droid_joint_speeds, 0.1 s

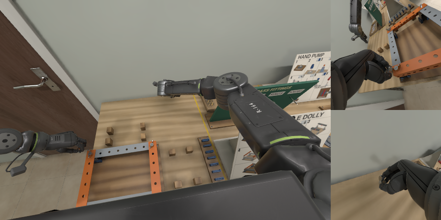R joints 76 13 -112 63 45 -74 130, 642 -137 56, 19 4 -98, 54 -84 7, 9, tips 13 27 104, 20 49 105, 5 49 105, -8 34 48, -18 34 44. L joints 95 96 -120 124 108 -45 -58, 334 310 144, -1 0 -100, -34 94 0, 8, tips 13 -30 103, 19 -49 105, 5 -52 104, -8 -36 47, -19 -35 43. Torso joints 783. Base. Head -9 54. Camera 125 -9 643, 57 -9 -81, -15 -99 0

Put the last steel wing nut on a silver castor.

[0.57, 0.14, -0.43, 0.81, 0.40, -0.19, 0.44, 1.00, 0.000, 0.000, 0.000, 0.000, 0.000, 0.000, 0.000, 0.000, 0.000, 0.000, 0.000, 0.000, 0.000, 0.000, 0.000, -0.07, -0.18, -0.07, 0.23, -0.62, 0.30, 0.85, 1.00, 0.000, 0.000, 0.000, 0.000, 0.000, 0.000, 0.000, 0.000, 0.000, 0.000, 0.000, 0.000, 0.000, 0.000, 0.000, -0.002, 0.000, 0.000, 0.00, 0.00, 0.00]
